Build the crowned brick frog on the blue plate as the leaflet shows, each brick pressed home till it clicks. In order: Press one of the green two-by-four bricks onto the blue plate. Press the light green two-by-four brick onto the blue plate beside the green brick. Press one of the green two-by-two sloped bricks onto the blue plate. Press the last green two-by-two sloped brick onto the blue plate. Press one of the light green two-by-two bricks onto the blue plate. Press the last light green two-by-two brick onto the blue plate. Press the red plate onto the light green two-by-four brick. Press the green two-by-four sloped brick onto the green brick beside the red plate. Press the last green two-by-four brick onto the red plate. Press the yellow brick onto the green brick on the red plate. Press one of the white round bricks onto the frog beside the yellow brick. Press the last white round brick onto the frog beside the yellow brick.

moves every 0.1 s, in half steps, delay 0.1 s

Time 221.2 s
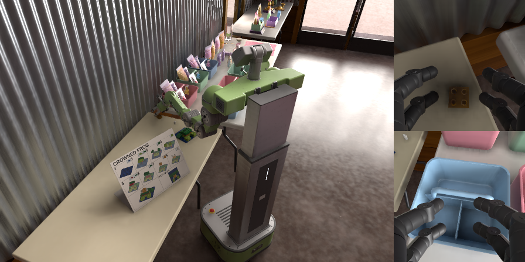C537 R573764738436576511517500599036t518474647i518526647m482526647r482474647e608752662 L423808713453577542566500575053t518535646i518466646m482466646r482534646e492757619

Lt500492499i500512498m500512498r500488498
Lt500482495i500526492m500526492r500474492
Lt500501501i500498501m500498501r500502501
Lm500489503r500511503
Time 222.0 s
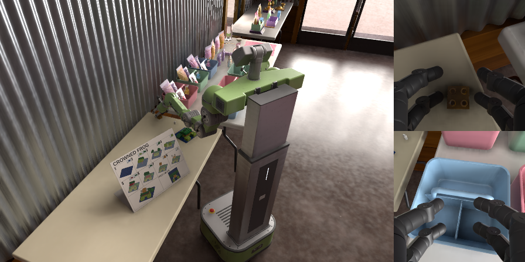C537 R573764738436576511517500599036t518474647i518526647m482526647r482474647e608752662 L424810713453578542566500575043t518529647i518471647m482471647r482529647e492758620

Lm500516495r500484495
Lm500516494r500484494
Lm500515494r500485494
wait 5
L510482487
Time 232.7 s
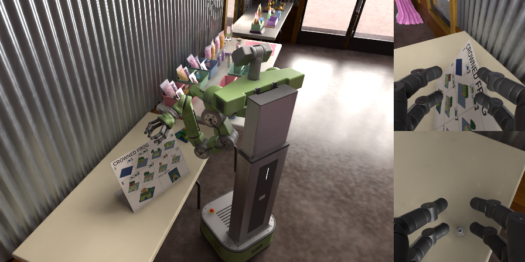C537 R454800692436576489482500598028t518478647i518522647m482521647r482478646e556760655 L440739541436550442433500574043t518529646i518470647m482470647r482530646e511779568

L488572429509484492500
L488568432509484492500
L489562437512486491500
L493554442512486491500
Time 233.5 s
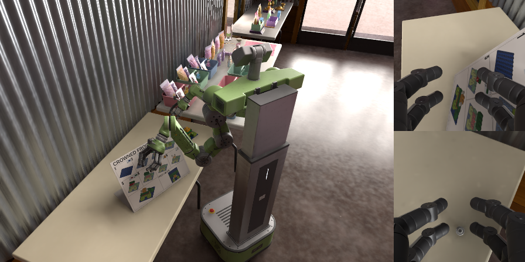C537 R454800692436576489482500598028t518478647i518522647m482521647r482478646e556760655 L436762516455565439420500559043t518529646i518470647m482470647r482530646e509784562

L510502473514490491500
L508500479512492491500
L507498483509494494500
Re499498502 L508498486508494496500e481494489
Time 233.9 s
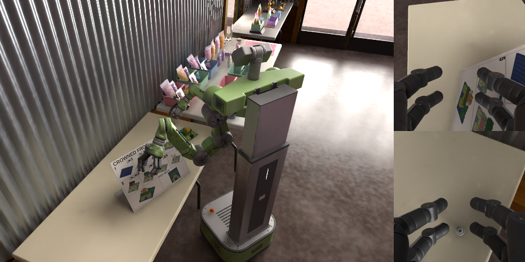C537 R454800692436576489482500598028t518478647i518522647m482521647r482478646e556760655 L437764509465575443415500553043t518529646i518470647m482470647r482530646e503778559

L507498490e486494492
Re497502500 L504498495503498500500e497494498
Le500494500
R503500500
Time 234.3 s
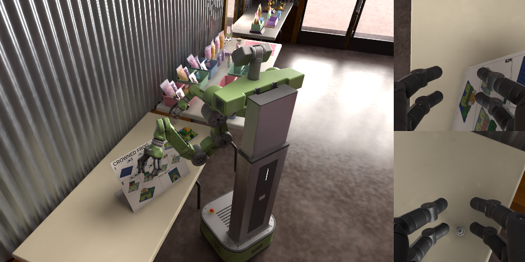C537 R454800692436576489482500598028t518478647i518522647m482521647r482478646e556760655 L438764507467577445414500551043t518529646i518470647m482470647r482530646e502777558

hold
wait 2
R504498501
L506498499
R504498501
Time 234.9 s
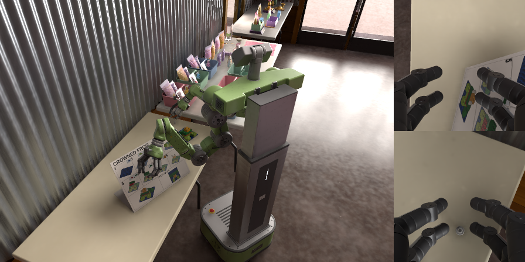C537 R454801692436576489482500598028t518478647i518522647m482521647r482478646e556760655 L438764507467577445414499551043t518529646i518470647m482470647r482530646e502777558

hold
hold
hold
R503516500
R506532499
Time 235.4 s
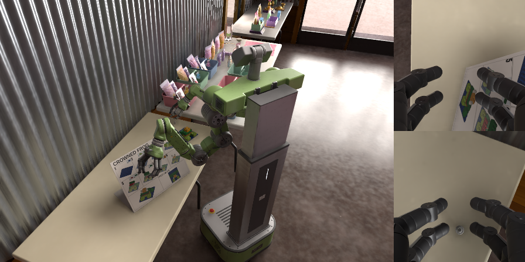C537 R454802692436576489482500598028t518478647i518522647m482521647r482478646e557761655 L438764507467577445414499551043t518529646i518470647m482470647r482530646e502777558

R506540499
R503534500
R503526500
R503518500
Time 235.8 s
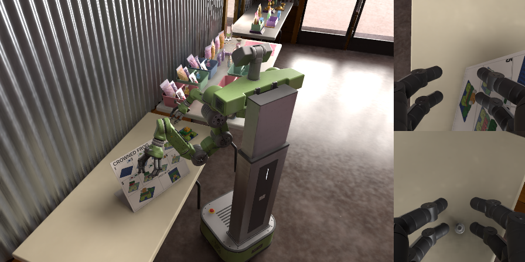C537 R454810692436576488482500598028t518478647i518522647m482521647r482478646e557763655 L438764507467577445414499551043t518529646i518470647m482470647r482530646e502777558

hold
hold
hold
Rm500488498r500511499
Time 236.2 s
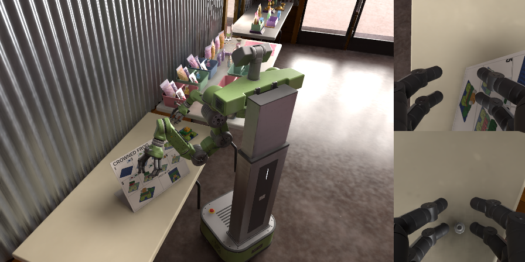C537 R454811692436576489482500598028t518478647i518522647m482521647r482478646e557763655 L438764507467577445414499551043t518529646i518470647m482470647r482530646e502777558

Rm500484495r500516495
Rm500484494r500516494
Rm500485493r500515493
Rm500485493r500515493
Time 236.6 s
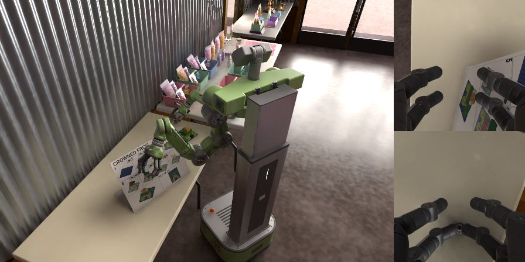C537 R454811692436576489482500598028t518478647i518522647m482510644r482489644e557763655 L438764507467577445414499551043t518529646i518470647m482470647r482530646e502777558

hold
hold
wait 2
R511484488500492500500
R522468477500484500500
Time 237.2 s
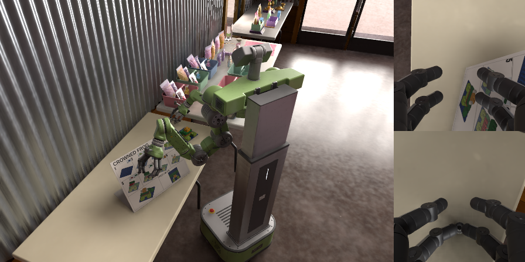C537 R454811692436576489482500598028t518478647i518522647m482510644r482490644e557763655 L438764507467577445414499551043t518529646i518470647m482470647r482530646e502777558

R533456465500476500500
R543452455498470499500
R549454447498466499500
R553458442500464500500
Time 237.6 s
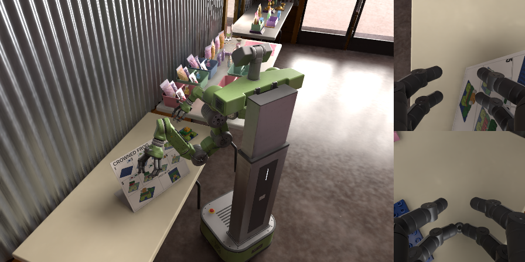C537 R462801684440577477464500593028t518478647i518522647m482510644r482490644e562763652 L438764507467577445414499551043t518529646i518470647m482470647r482530646e502777558

R552460444500466500500
R549462447498468499500e514498491
R545466453498470499500e510496493
R542470457498472499500e509496494
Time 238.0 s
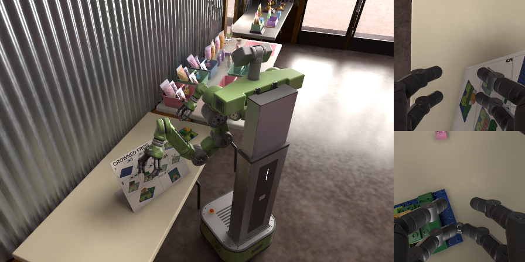C537 R473794672447577464443499582028t518478647i518522647m482510644r482490644e566764649 L438764507467577445414499551043t518529646i518470647m482470647r482530646e502777558

R537474460498474499500
R536480462498478499500
R532488467498480499500
R528498469498482499500
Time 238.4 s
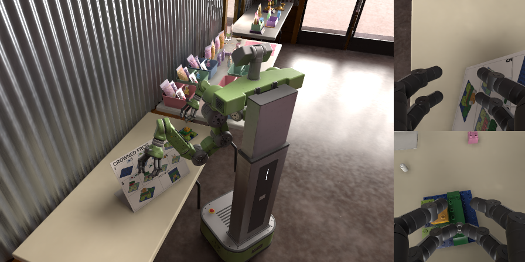C537 R479789665453577457431499573028t518478647i518522647m482510644r482490644e568763648 L438764507467577445414500551043t518529646i518470647m482470647r482530646e502777558

R525506473498484499500
R520508480498488499500
R515508486500492500500
R510504490500494500500
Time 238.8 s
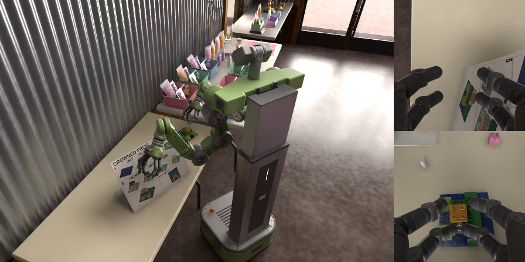C537 R485790659459577451424500565028t518478647i518522647m482510644r482490644e570763646 L438764507467577445414499551043t518529646i518470647m482470647r482530646e502777558

R508502493
hold
hold
hold
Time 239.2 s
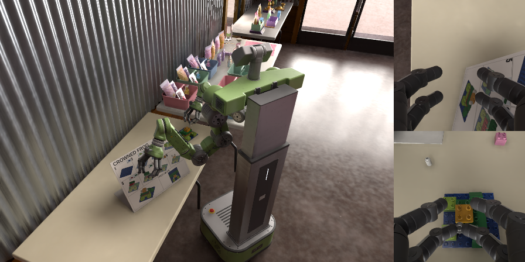C537 R486791658460577450422500563028t518478647i518522647m482510644r482490644e571764645 L438764507467577445414499551043t518529646i518470647m482470647r482530646e502777558

R501514498
R501526498
R501526498
R500518497
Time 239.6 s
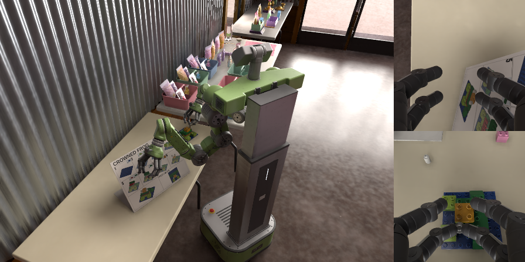C537 R486795658460577450422500563028t518478647i518522647m482510644r482490644e571766645 L438764507467577445414499551043t518529646i518470647m482470647r482530646e502777558

R501514496
R501510498
hold
hold
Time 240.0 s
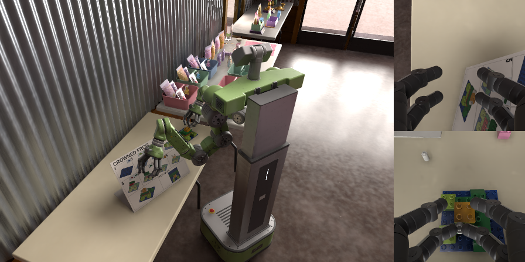C537 R485797657460577450422500563028t518478647i518522647m482510644r482490644e571767645 L438764507467577445414499551043t518529646i518470647m482470647r482530646e502777558

R503498500
R503496500
hold
R504496501
R504498501
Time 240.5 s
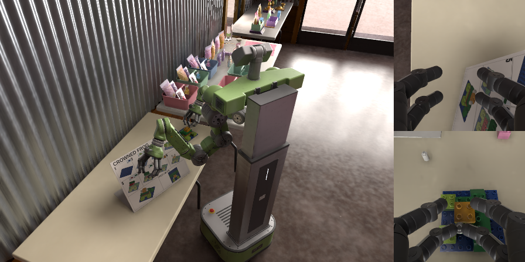C537 R485797657460577450422500563028t518478647i518522647m482510644r482490644e571766645 L438764507467577445414499551043t518529646i518470647m482470647r482530646e502777558

R503502500
hold
hold
R502510501
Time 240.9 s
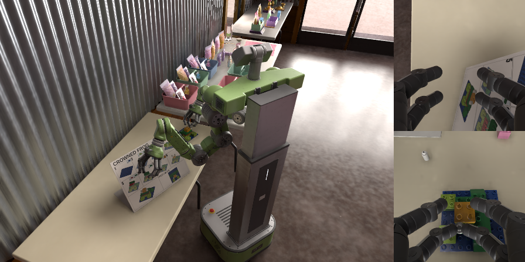C537 R485797657460577450422500563028t518478647i518522647m482510644r482490644e571767645 L438764507467577445414499551043t518529646i518470647m482470647r482530646e502777558

R503516500
R503514500
hold
R503506500
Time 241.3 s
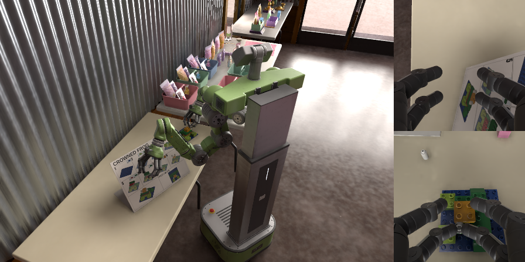C537 R485798657460577450422500563028t518478647i518522647m482510644r482489644e571767645 L439764507467577445414499551043t518529646i518470647m482470647r482530646e502777558

R503500500
hold
hold
L504498501
